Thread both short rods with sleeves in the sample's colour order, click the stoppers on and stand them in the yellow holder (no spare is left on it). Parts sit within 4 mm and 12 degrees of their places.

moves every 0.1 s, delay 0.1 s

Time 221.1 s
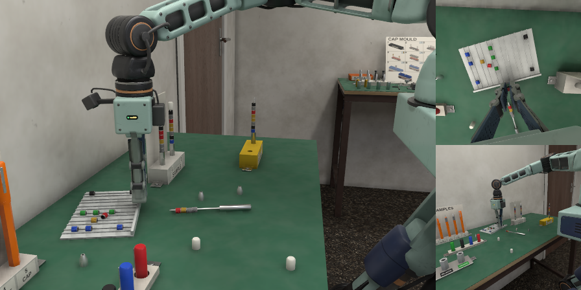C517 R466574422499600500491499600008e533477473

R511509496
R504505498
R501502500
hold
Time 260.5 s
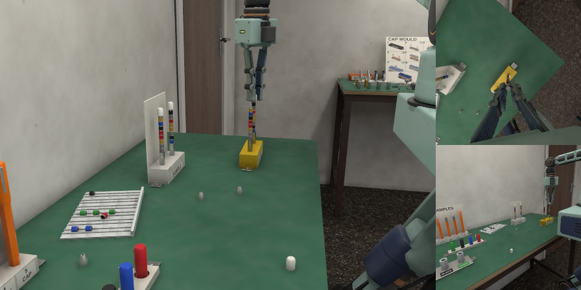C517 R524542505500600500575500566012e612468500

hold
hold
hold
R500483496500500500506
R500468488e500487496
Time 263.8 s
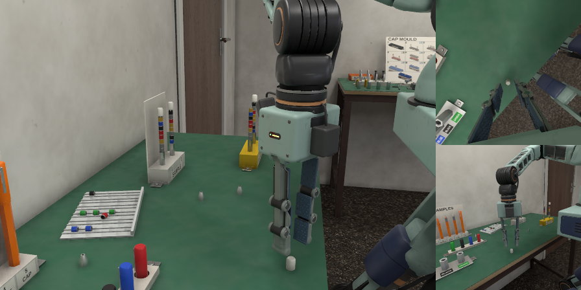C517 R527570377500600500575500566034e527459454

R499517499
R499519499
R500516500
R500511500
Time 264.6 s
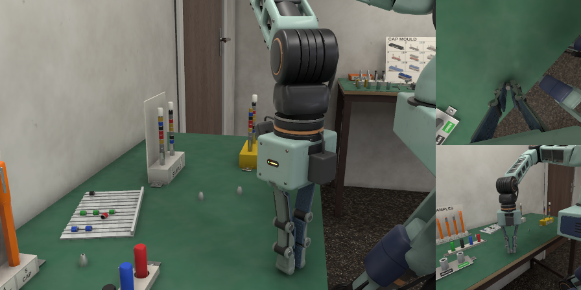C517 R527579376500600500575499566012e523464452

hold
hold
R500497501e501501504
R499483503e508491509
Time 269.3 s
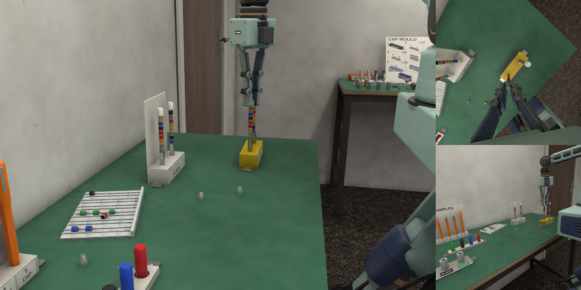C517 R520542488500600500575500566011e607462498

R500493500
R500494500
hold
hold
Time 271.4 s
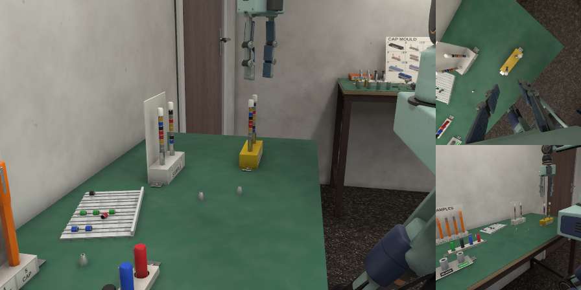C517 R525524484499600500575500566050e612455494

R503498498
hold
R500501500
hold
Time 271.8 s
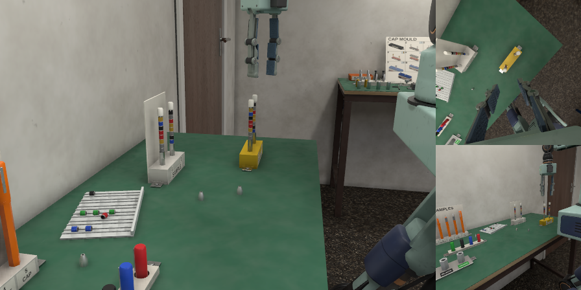C517 R526523483500600500575500566050e613453494

hold
hold
hold
hold
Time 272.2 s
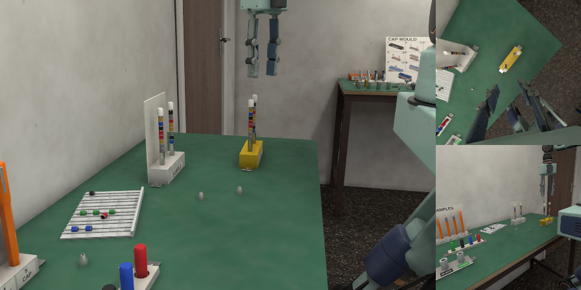C517 R526523483500600500575500566050e613454494

hold
hold
hold
hold
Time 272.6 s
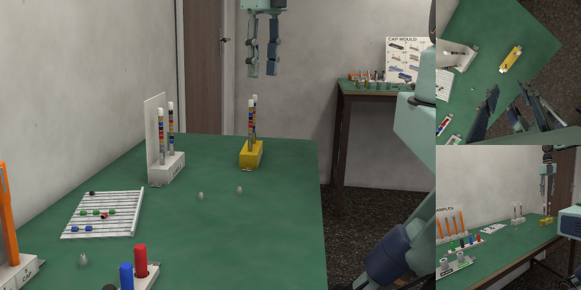C517 R526523483500600500575500566050e613454494

done
